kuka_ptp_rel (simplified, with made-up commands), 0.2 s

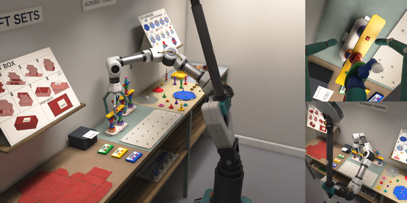R joints 141 7 -124 61 -48 83 46, 693 48 101, 0 0 -100, -100 7 0, 104, tips 0 -58 200, 51 29 199, -51 29 199. Torso joints 127. Camera -229 1682 1002, 35 -84 -40, -92 -39 0

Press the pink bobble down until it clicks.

PTP_REL {A1 -0.46, A2 -0.08, A3 -0.09, A4 -0.06, A5 -0.20, A6 -0.36, A7 0.01}
GRIP(104.2)
